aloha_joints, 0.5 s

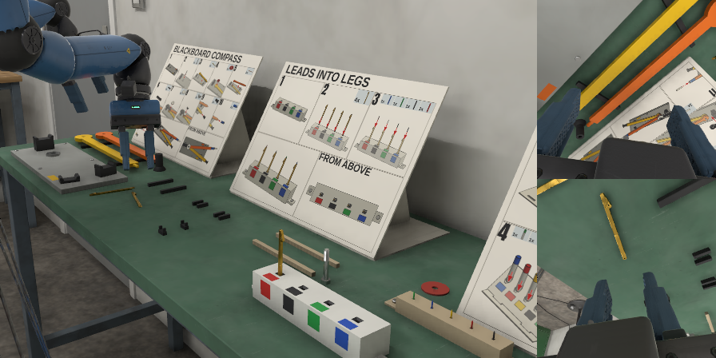R joints -35 7 80 -13 -106 -41, 378 -65 84, -13 -35 -93, 96 -27 -3, 36. L joints 16 -15 117 2 -83 114, 406 301 158, 33 6 -94, 72 63 29, 94. Torso joints 832. Base. Camera -31 -1166 416, 52 80 -30, 84 -54 0
[0.278, -0.257, 2.045, 0.032, -1.444, 1.990, 1.00, -0.612, 0.126, 1.404, -0.225, -1.841, -0.715, 0.38, 0.832, 0.000, 0.000, 0.000]

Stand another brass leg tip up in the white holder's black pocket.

[0.280, -0.257, 2.044, 0.034, -1.445, 1.988, 1.00, -0.713, 0.204, 1.219, -0.269, -1.769, -0.662, 0.38, 0.832, 0.000, 0.000, 0.000]
